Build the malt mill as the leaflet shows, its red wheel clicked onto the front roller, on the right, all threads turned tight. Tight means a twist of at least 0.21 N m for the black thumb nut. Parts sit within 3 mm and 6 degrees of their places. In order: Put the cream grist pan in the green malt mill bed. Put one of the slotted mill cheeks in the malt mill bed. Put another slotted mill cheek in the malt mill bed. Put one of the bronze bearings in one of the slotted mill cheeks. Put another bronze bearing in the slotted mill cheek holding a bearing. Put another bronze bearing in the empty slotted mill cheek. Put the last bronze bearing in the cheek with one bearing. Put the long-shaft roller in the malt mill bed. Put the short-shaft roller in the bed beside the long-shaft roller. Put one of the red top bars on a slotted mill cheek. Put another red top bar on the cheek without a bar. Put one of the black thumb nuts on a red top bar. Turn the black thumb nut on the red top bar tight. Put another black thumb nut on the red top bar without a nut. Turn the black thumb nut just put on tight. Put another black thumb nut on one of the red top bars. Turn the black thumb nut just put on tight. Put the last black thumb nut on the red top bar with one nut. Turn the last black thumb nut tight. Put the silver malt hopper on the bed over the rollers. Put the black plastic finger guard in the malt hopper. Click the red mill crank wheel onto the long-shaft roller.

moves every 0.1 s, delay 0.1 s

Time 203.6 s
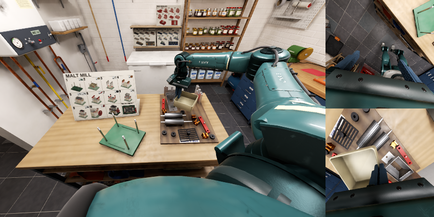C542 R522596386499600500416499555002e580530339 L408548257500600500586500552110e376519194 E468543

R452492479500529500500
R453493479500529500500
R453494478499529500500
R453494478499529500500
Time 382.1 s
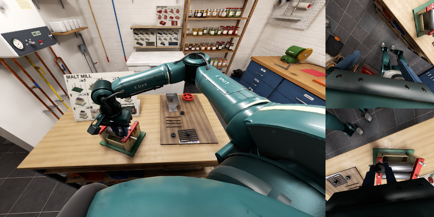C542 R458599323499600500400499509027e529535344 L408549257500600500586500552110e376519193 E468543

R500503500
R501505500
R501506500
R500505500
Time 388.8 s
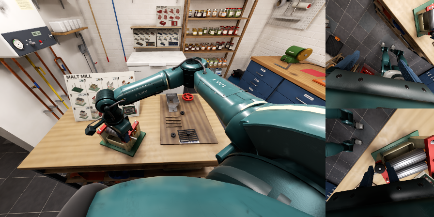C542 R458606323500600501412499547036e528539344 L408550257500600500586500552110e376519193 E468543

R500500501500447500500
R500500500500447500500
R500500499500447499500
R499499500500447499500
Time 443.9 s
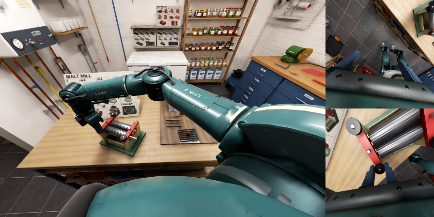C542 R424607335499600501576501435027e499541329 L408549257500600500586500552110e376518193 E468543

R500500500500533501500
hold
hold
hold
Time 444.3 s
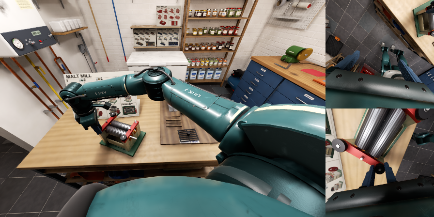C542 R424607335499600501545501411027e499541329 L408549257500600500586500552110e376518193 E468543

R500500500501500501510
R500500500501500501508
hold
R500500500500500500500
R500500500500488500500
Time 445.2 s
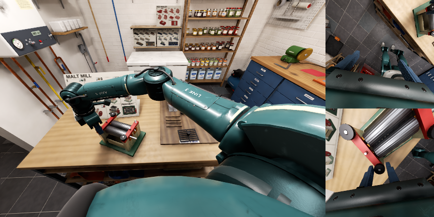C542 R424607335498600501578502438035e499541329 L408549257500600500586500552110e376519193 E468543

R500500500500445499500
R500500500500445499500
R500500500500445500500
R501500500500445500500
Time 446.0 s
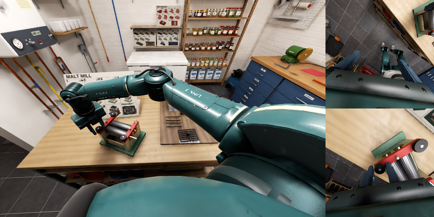C542 R425607335499600502556500583035e500542330 L408549257500600500586500552110e376519193 E468543

R500500500500445500500
R500500500500445500500
R500500501500445499500
R500500501500445499500
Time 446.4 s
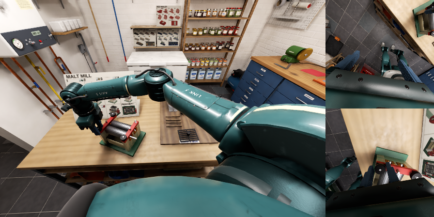C542 R425607335498600502477498597035e500542330 L408549257500600500586500552110e376519193 E468543

R500500500500445500500
R500500500500444500500
R500500500501444499500
R499500500501445499500
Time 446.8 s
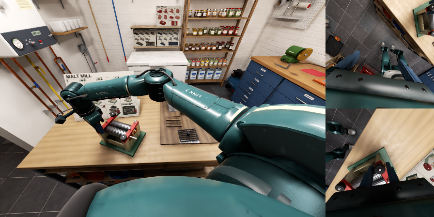C542 R425607335498600501413498549035e500542330 L408549257500600500586500552110e376519193 E468543

R499500500500445499500
R500500500500445499500
R500500500500445500500
R500500500500445500500
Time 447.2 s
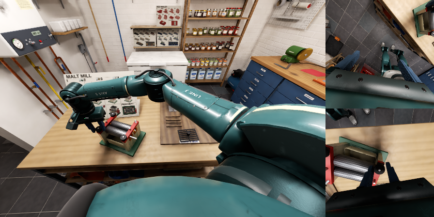C542 R424607335499600501405499470035e499543329 L408549257500600500586500552110e376519193 E468543

R500500500501445499500
R500500500501457499500
R500500500500479500500
R500500500500494500500
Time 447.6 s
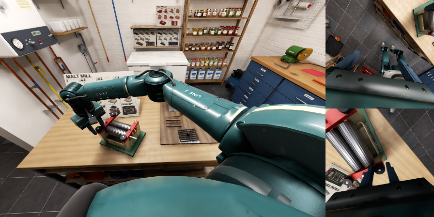C542 R424607335499600502451501413035e500543329 L408549257500600500586500552110e376519193 E468543

hold
R500500500500500500465
hold
hold
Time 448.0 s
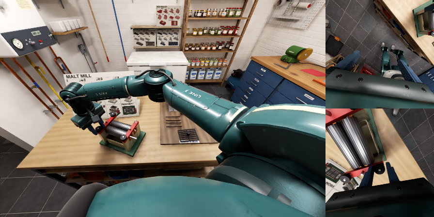C542 R424607335498600502456501410035e500543330 L408549257500600500586500552110e376519193 E468543

hold
hold
hold
R500500500500513500500
R500500500500535500500
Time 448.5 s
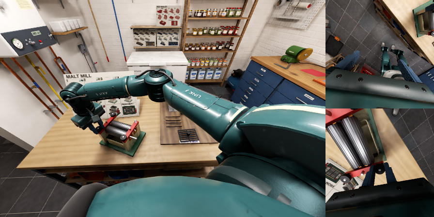C542 R425607335498600502456501410027e500543330 L408549257500600500586500552110e376519193 E468543

R500500500499550501500
R500500500499554501500
R500500500500555501500
R500500500500555501500
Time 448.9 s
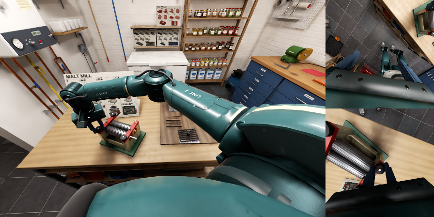C542 R425607335499600502411500454027e500543329 L408549257500600500586500552110e376519193 E468543

R500500500500555501500
R500500500500556502500e500496501
R500500500500556502500
R500500499500555502500
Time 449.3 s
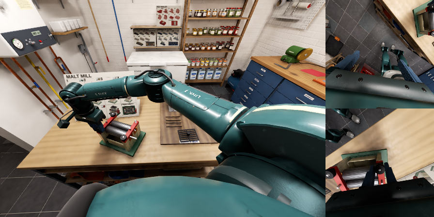C542 R425607335500600502406499534027e499543329 L408550257500600500586500552110e376519193 E468543

R500500499500555502500
R500500499500555501500
R500500499500555501500
R500500499500555501500
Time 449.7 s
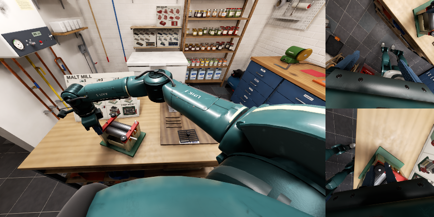C542 R425608335499600501462499592027e499543329 L408550257500600500586500552110e376519193 E468543

R500500499500555501500
R500500499500555501500
R500500499500556501500
R500500499500556501500
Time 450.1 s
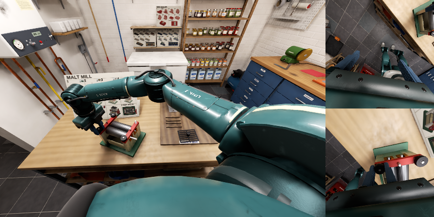C542 R425608335499600501541499591027e500543329 L408550257500600500586500552110e376519193 E468543

R500500499500555501500
R500500499500555501500
R500500499499555501500
R499500499499555501500
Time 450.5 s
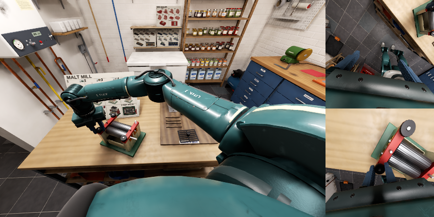C542 R425608335499600502595501531027e499543329 L408550257500600500586500552110e376519193 E468543

R499500499500556501500
R499500499500556501500
R499500499500555501500
R499500500500555502500
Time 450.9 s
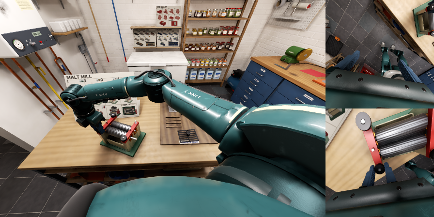C542 R425608335499600502587501451027e499543329 L408550257500600500586500552110e376519193 E468543

R499500500500543502500
R499501499500522501500
hold
hold
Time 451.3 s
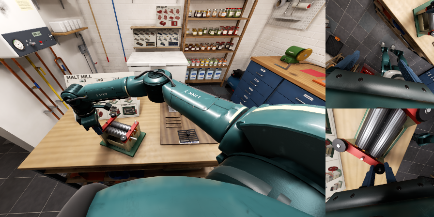C542 R425608335499600501545502411027e499543329 L408550257500600500586500552110e376519193 E468543

R500500500500500500500
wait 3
R500500500500500500510
R500500500500500500509
hold
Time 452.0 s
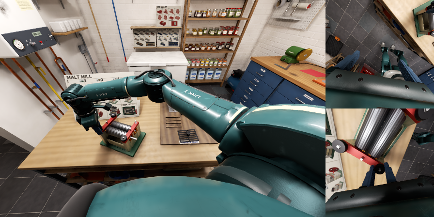C542 R425608335499600501544502410030e499543329 L408550257500600500586500552110e376519193 E468543

hold
R500500500500498500500
R499500500500482500500
R499501499500461500500
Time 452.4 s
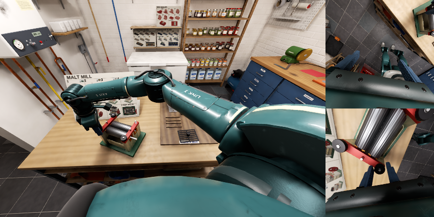C542 R425608335499600501548502412036e499543329 L408550257500600500586500552110e376519193 E468543

R500501499501449500500
R500500500501446500500
R500499500500446499500
R500500500500445499500
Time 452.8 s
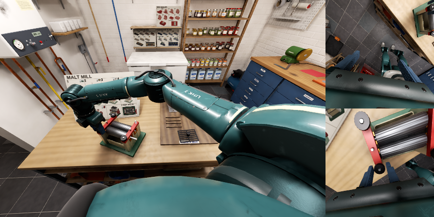C542 R424608335498600502595502468036e499543329 L408550257500600500586500552110e376519193 E468543

R500500500500446500500
R501500500500446500500
R501500500501446499500
R499500501501446500500
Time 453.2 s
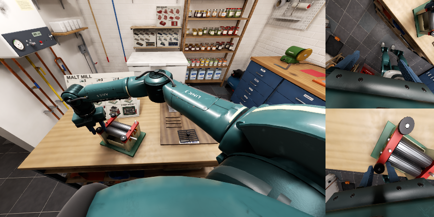C542 R425608334499600501589500547037e499543330 L408550257500600500586500552110e376519193 E468543

R496499502500445501500
R492499504500444502500
R488499505501444503500
R484499505501444504500
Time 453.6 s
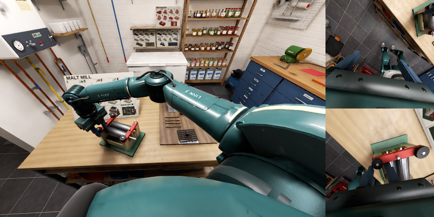C542 R428609334503600500529499596036e499544330 L408550257500600500586500552110e375519193 E468543

R480499504500443506500
R479502502499442506500
R496503501500444502500
R501500499500444501500
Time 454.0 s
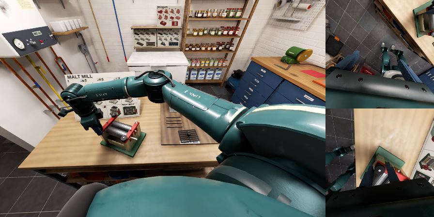C542 R425608335500600501450499587036e500543329 L408551257500600500586500552110e377519193 E468543

R500500500500445500500
R499501500500445500500
R499500500500445500500
R500500501501446500500
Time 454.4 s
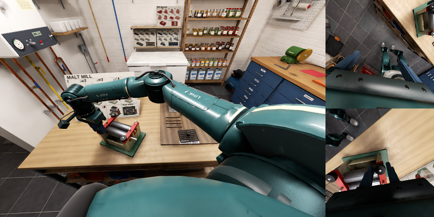C542 R425608335499600501403498522036e500544329 L408550257500600500586500552110e376519193 E468543

R500500500501446499500
R500500500500446499500
R500500500500446499500
R498499501500447500462
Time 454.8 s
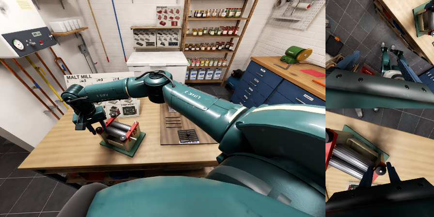C542 R425609335500600501416500446039e499544329 L408550257500600500586500552110e376519193 E468543

R494499503501463501500
R490499504501484503500
hold
R488499504501498504500
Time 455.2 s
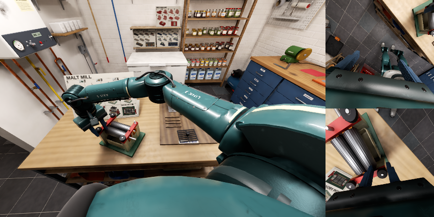C542 R427609334502600501446501416036e499544330 L408550257500600500586500552110e375519193 E468543

hold
hold
hold
R487499508502501505500
R487499508502518505500
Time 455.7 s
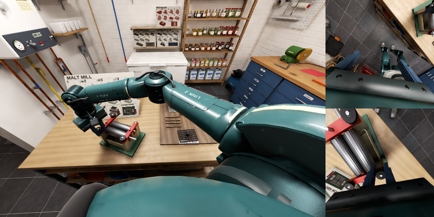C542 R427609333503600500447501415024e499544330 L408550257500600500586500552110e375519193 E468543

R487499508502540505500
R488499509503553504500
R490499511503556503500
R492499513503557503500
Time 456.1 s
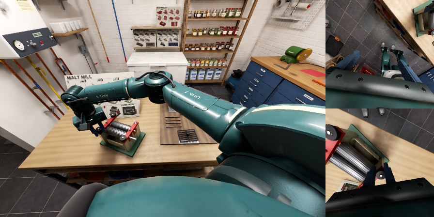C542 R426609332501600499414500448024e499544330 L408550257500600500586500552110e375519194 E468543

R495499515503557502500
R498499517504558501500
R502499518504558500500
R506499519504558500500
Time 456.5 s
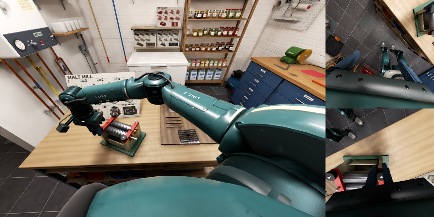C542 R424609331498600498403499526015e499545329 L408550257500600500586500552110e376519194 E468543

R509500519503559499500
R510500519503559499500
R512500518503544497500
R514500518503522497500
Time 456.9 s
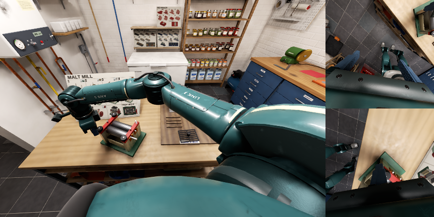C542 R422608331496600498452499588000e500545329 L409550257500600500586499552110e377519193 E468543

hold
hold
R502500501500500500500
hold
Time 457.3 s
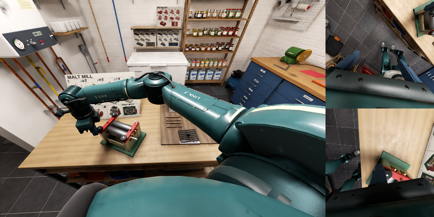C542 R422608331495600498467500594000e500545329 L409551257501600500586499552110e377519193 E468543

hold
hold
R503500505
R503499505
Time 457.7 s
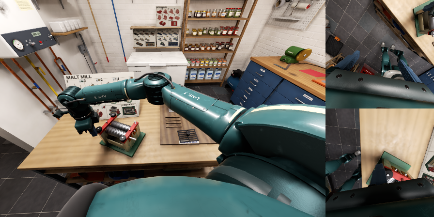C542 R421608330494600497466500594000e499545329 L408550257500600500586500552110e376519193 E468543

R502495503
R501491502501501500540
R501488502501497500540
R501490503501493499540
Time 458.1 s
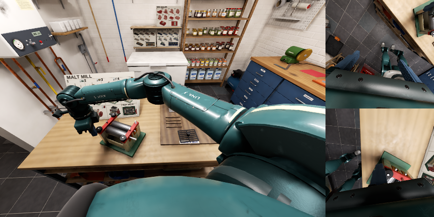C542 R421607329494600498466500594000e499544329 L408550257500600500586500552110e376519193 E468543

R502490507503487499537
R504491509503481499500
R507494511503477499500
R508497512503474498500
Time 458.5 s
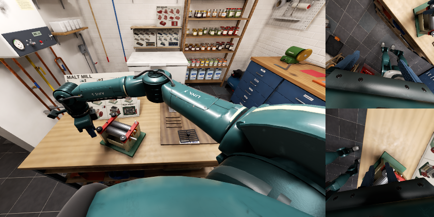C542 R421604330495600498447499585035e499542329 L408550257500600500586500552110e376519193 E468543

R506499508502472498500
R504500507502472498500
R504500507502476498500
R504500506501481498500
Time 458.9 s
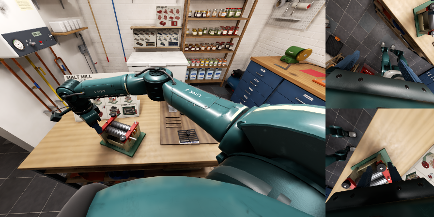C542 R424604334498600501418498557044e500542329 L408550257500600500586500552110e376519193 E468543

R503500504500487499500
R501500502500492500500
hold
hold
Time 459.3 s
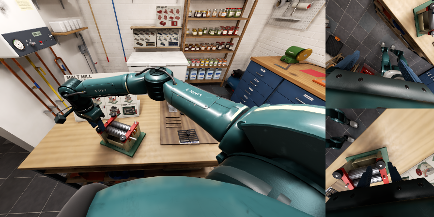C542 R425604336499600502408499538044e500541330 L408550257500600500586500552110e376519193 E468543

R499505500500500500494
R497509499
R498510499
R499509499
